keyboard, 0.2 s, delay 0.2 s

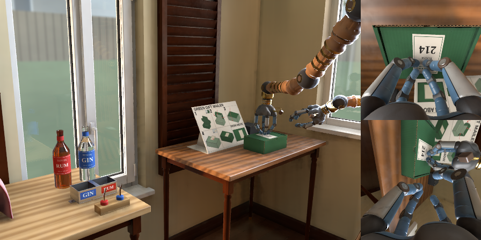R 724 454 2037, -63 57 53, 15 -58 80, 40, tips 0 -6 177, 54 0 179, 0 53 179, -9 5 178. L 542 520 2110, -2 100 1, -9 0 -100, 19, tips 0 20 179, 19 1 179, 0 -19 178, -20 0 178. Base. Camera 623, 0 21 98, 100 -1 0

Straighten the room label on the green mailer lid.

R> x14 L> a13 r10 s10
